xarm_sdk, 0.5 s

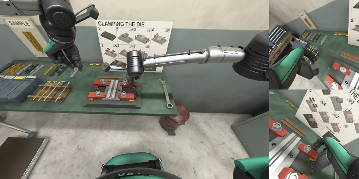R 493 -26 67, 0 0 -100, 100 -8 0, 44, tips 15 17 124, 24 76 126, 7 76 125, -10 40 66, -21 39 60. L 475 201 203, 0 0 -100, -58 -82 0, 26, tips 15 -26 124, 23 -67 126, 7 -67 126, -10 -40 66, -22 -39 60. Base. Camera 143 -8 427, 64 -7 -76, -9 -100 1
right.set_servo_cartesian([492.6, -25.6, 66.8, -179.9, -0.1, 85.2])
right.set_gripper_position(388)
right.move_thumb(15.0, 17.1, 124.3)
right.move_index(23.5, 75.8, 125.6)
right.move_middle(6.6, 76.1, 125.3)
right.move_ring(-9.8, 40.5, 66.3)
right.move_little(-21.4, 39.4, 59.6)
left.set_servo_cartesian([474.9, 201.2, 202.7, -179.9, 0.2, -35.2])
left.set_gripper_position(232)
left.move_thumb(15.0, -26.0, 123.9)
left.move_index(23.4, -67.3, 125.7)
left.move_middle(6.6, -67.1, 125.5)
left.move_ring(-9.7, -40.1, 65.6)
left.move_little(-21.7, -38.9, 60.0)
base.move(0.0, 0.0, 0.0)

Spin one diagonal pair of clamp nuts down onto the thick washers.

right.set_servo_cartesian([487.5, -24.4, 67.2, -179.9, -0.1, 83.4])
right.set_gripper_position(391)
right.move_thumb(15.2, 16.8, 124.3)
right.move_index(23.5, 75.9, 125.6)
right.move_middle(6.5, 75.5, 125.2)
right.move_ring(-9.8, 40.5, 66.4)
right.move_little(-21.2, 39.4, 59.7)
left.set_servo_cartesian([474.8, 201.2, 202.6, -179.9, 0.2, -35.2])
left.set_gripper_position(236)
left.move_thumb(14.8, -26.0, 123.9)
left.move_index(23.4, -67.5, 125.7)
left.move_middle(6.6, -67.2, 125.6)
left.move_little(-21.2, -39.2, 59.3)
base.move(0.0, 0.1, 0.0)
